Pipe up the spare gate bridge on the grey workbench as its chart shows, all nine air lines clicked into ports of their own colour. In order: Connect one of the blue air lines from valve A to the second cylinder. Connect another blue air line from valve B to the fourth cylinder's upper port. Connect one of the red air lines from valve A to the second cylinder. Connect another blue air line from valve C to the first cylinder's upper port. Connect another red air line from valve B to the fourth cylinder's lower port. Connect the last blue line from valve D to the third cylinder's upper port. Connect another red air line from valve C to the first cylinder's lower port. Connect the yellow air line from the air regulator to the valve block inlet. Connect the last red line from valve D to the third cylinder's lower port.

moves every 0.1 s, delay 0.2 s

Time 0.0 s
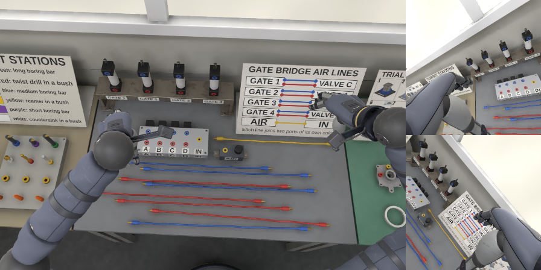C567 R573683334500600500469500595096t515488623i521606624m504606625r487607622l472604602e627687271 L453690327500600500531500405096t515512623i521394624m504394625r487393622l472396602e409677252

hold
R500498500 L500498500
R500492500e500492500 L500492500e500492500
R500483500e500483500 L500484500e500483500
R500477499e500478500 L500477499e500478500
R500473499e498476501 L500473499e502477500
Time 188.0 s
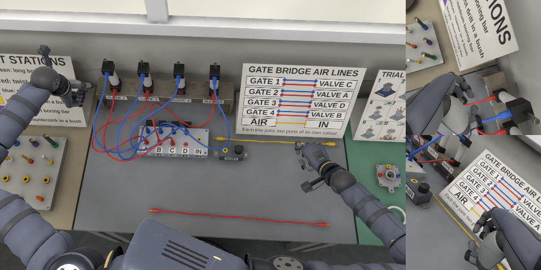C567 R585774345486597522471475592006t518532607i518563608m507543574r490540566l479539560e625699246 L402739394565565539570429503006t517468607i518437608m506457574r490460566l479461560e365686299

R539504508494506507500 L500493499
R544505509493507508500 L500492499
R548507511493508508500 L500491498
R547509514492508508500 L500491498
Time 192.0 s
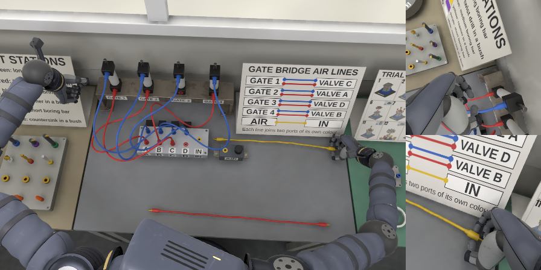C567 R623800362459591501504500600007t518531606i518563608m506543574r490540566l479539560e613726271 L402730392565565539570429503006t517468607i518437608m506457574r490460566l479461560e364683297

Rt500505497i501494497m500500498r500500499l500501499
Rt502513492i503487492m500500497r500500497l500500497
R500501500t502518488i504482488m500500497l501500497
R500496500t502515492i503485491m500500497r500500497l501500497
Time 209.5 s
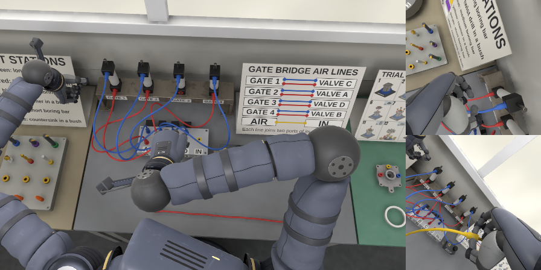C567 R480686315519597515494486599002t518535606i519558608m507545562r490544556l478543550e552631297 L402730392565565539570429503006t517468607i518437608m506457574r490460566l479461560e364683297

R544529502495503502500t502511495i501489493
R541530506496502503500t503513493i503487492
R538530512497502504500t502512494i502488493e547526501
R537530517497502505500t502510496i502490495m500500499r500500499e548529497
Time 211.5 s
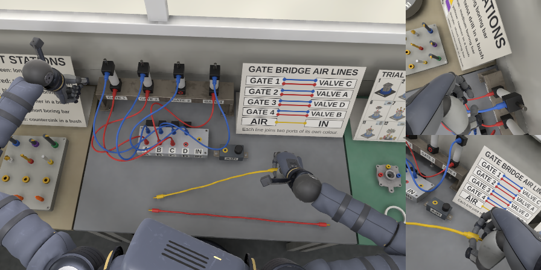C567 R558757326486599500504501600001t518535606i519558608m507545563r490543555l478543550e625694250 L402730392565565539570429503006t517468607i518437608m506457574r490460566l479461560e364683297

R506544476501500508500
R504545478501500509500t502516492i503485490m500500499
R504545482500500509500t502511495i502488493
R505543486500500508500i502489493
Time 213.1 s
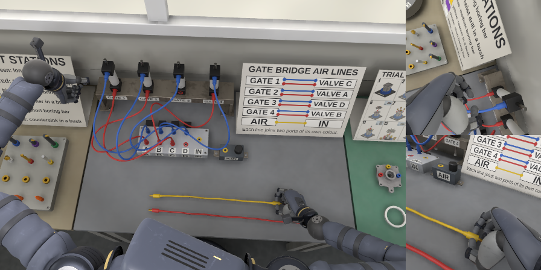C567 R564799309459591502504500600002t519534607i519558608m507545563r490543555l478543550e625699246 L402730392565565539570429503009t517470606i518436608m507456574r490460566l479461560e364683297

Rt500496500i499504499
Rt500496501i500505500m500499505r500499502l501498502
Rt499498499m500498507r500498506l501498506
R500498500t499499499i500502500m500499508r500498504l501497505 L501500499
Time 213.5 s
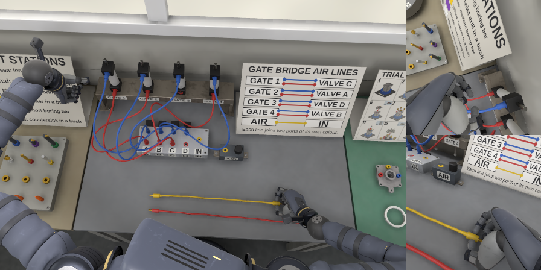C567 R564799309459591502504500600008t519531607i518561607m507545562r490543555l478543550e625699246 L402730392565565539570429503010t517471606i518435608m507456574r490460566l479461560e364683297

R500489500500498499500m500499507r500498506l500499505 L504500494499498501500
R501478500501495499500r500499505l500500503 L509500487498495502500
R500478501502491499500m500500503l500500503 L512499483497494503500
R499485501503488498500 L512499481497493503500
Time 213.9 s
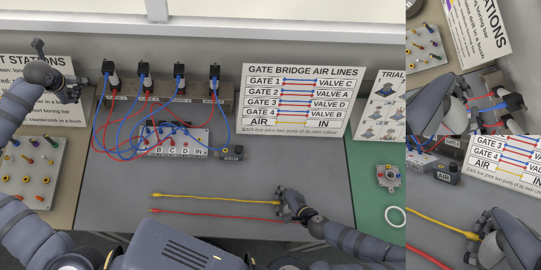C567 R564797309460591501503500600011t518529606i518565608m507543571r490541561l479539556e625698244 L403730391564566540571429504010t517471606i518435608m507456574r490460566l479461560e364683297

R500491502503487497500r500500502 L512499483497493504500
R501495502502488497500l501500501 L512500485497494503500
R500497502502489497500 L511500486498495502500
R500497501502489497500 L510500486498495502500
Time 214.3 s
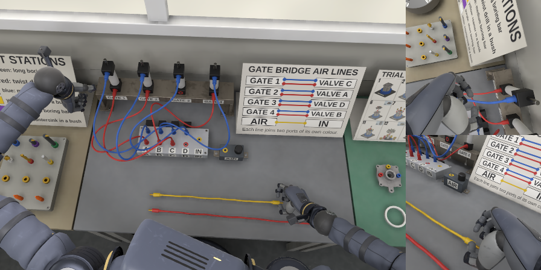C567 R565790310462593498487497599011t518529606i518565608m507543574r490540565l478539559e625696238 L408730384556571543573433514010t517471606i518435608m507456574r490460566l479461560e363681296

R500496501502489498500 L510500486497494503500
R500496501502489498500 L511500485497494503500
R500497502503489497500 L512500485497494503500
R499497502503487497500 L513500483497494503500
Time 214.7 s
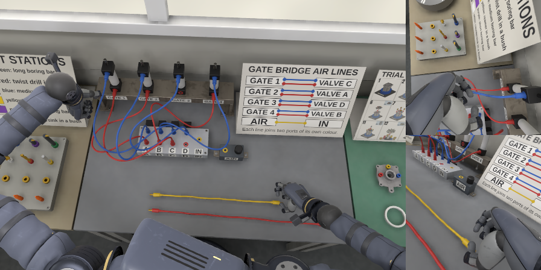C567 R565789310467594495471495596011t518529606i518565608m507543574r490540566l479539559e625696239 L412730378550574545574437523010t517471606i518435608m507456574r490460566l479461560e363680296

R499495502503485497500 L515500479497492503500
R499494502504483497500 L517500476496491504500
R499493502504482496500 L518499475496491504500e509490508
R499494503504482496500 L518500476496491504500
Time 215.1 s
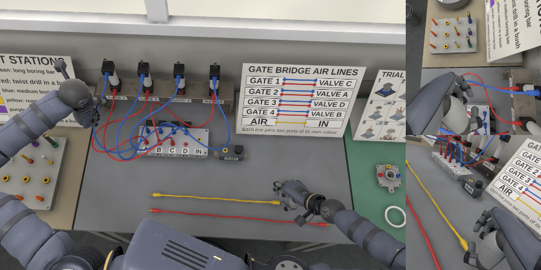C567 R565787311472596493453493588011t518529606i518565608m507543574r490540566l479539559e625696240 L418730370541578547574441533010t517471606i518435608m507456574r490460566l479461560e365678297

R500495503504482496500 L518500476495490504500
R500494502503482496500 L518500475495490505500
R499494502503482496500 L518499475496491505500
R499494502504482496500 L518500476496491504500
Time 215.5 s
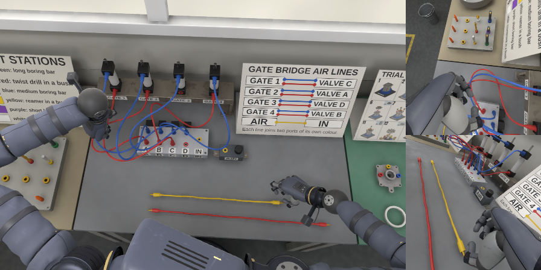C567 R565785312480598493431491572011t518528606i518565608m507543574r490540566l479539559e625696243 L425730359529583547572448547010t517471606i518435608m507456574r490460566l479461560e369675301

R500494502504482496500 L518500476496490504500
R500495502503482496500 L518500476496490504500
R499495503503482496500 L518500476495491504500e518490512
R499494502504482496500 L517500476495491504500
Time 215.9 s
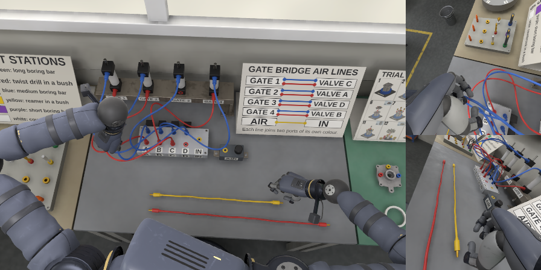C567 R565782313488599494413492550011t518528606i518565608m507543574r490540566l479539559e625697246 L433730348516588545567457560010t517471606i518435608m507456574r490460566l479461560e375672307

R500494502504483496500 L518500475496490504500
R500495502503483495500 L518500475496490504500
R499496501502482495500 L518500475496491504500
R497497501501482496500 L517500476495491504500
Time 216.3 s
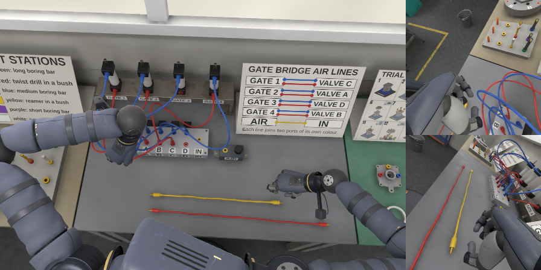C567 R565779314495600497403496524011t518528606i518565608m507543574r490540566l479539559e625699250 L440730337504591541560465572010t517471606i518435608m507456574r490460566l479461560e383668312

R496499500499482497500 L517502476495490505500
R495501499497482497500 L517505477496490505500
R495502498496482496500 L516510478496491504500
R494503498496482496500 L514516481496491503500
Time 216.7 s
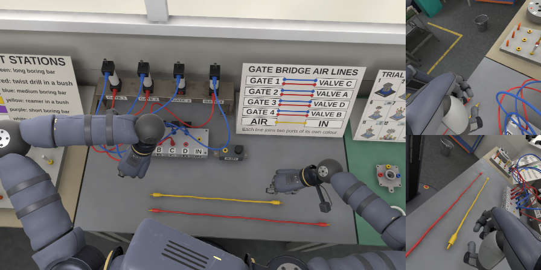C567 R564778315502600498400502497011t518529606i518565608m507543574r490540566l479539559e624700256 L447731326492593535550474582010t517471606i518435608m507456574r490460566l479461560e392666317

R494503498496482496500 L511522484496492503500
R494503498496482496500e492502525 L509527487496492503500e517511510
R494503498496482496500 L508529490497493503500
R494503498496483496500 L507529491498494502500
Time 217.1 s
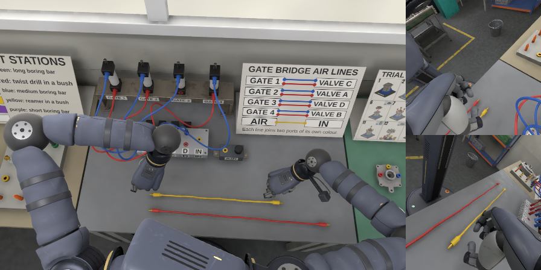C567 R563780313508599494405506470011t518529606i518565608m507543574r490540566l479539559e621703266 L453737318481594528540481590010t517471606i518435608m507456574r490460566l479461560e401669322

R494503497495483496500 L506529491498494502500
R494502497496482497500 L506529491497494502500
R494502498496482497500 L506530491497494502500
R494503498496482496500 L506530491498494503500
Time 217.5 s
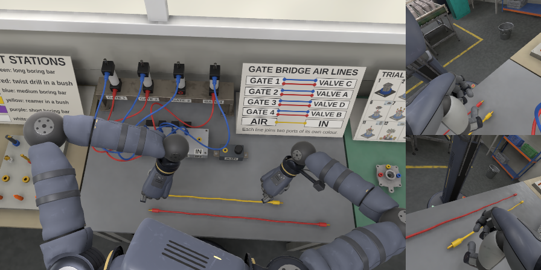C567 R560781312516598491417509445011t518529606i518565608m507543574r490540566l479539559e617705277 L456750313475594522532486594010t517471606i518435608m507456574r490460566l479461560e407675326

R495503498496482496500 L506529491498494503500
R495503497496482496500 L507529491497494502500
R494503497496483496500 L507529491497494502500
R494503497496483496500e485501521 L506529491498494502500
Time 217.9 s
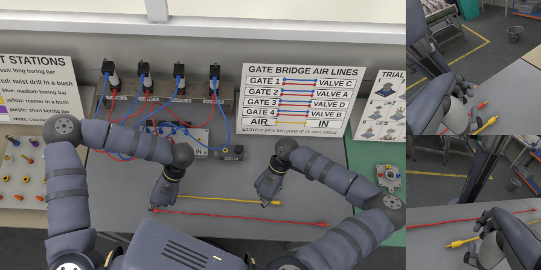C567 R558782311524597491436509424011t518529606i518565608m507543574r490540566l479539559e612707286 L459764309468594516523491597010t517471606i518435608m507456574r490460566l479461560e413685329

R495504498496482496500 L506529491498494502500
R496505498496483496500 L507529492498494502500
R497506498496485497500 L507529495498494503500e509529499
R499507499496485497500 L506526501498494502500e504532497
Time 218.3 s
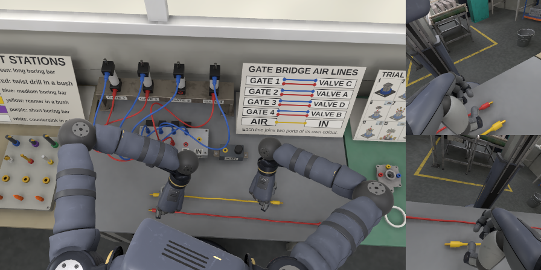C567 R556784310532595493459507409011t518529606i518565608m507543574r490540566l479539559e605708295 L462776305464593509514496599010t517471606i518435608m507456574r490460566l479461560e418695331

R500507499497485497500 L505520507498496501500
R499507499497487497500 L503512513499498501500
R499507499497488497500 L503504516
R500506500498490498500 L502499514500499500500
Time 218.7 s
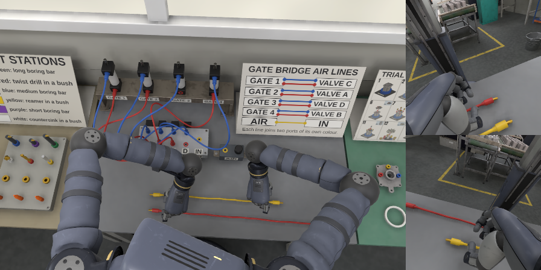C567 R556786310538593496482503402011t518529606i518565608m507543574r490540566l479539559e599710301 L464788305460592503506500600010t517471606i518435608m507456574r490460566l479461560e421706330

hold
L500499502
hold
L500500500
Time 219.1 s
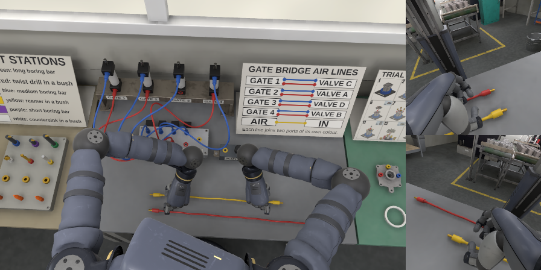C567 R556789310541591498495500400011t518529606i518565608m507543574r490540566l479539559e595712304 L465788310459591501504500600010t517471606i518435608m507456574r490460566l479461560e422707330

hold
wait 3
R506504499 L492504505
R513509499 L485509511
R517512499 L481513515
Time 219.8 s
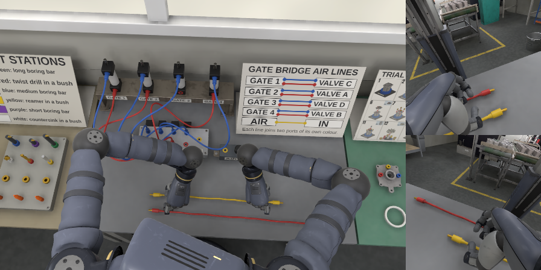C567 R556789310541591498495500400011t518529606i518565608m507543574r490540566l479539559e595712304 L465788310459591502505500600010t517471606i518435608m507456574r490460566l479461560e422707330

R517513500 L482514515
R511515500 L488515509
R503516500500500500500 L496515503
R500513499 L500513500
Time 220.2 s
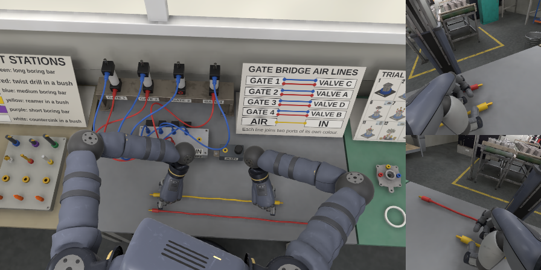C567 R562793310541591498495500400011t518529606i518565608m507543574r490540566l479539559e598713301 L458793316460591501504500600010t517471606i518435608m507456574r490460566l479461560e418708329

R500510499 L500510499
R500507500 L500507500
R499504500 L500504500
L500502500
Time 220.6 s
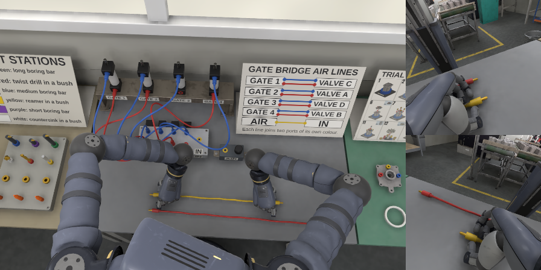C567 R563799310541591498494500400011t518529606i518565608m507543574r490540566l479539559e597716301 L457799317459591502505500600010t517471606i518435608m507456574r490460566l479461560e418712329

hold
R500501500
Rt499501501i499500501
Rt499504501i500497501 Lt500496500i500504500
Ri500496501 Lt500495500
Rt500504500i501495500 Li501505500
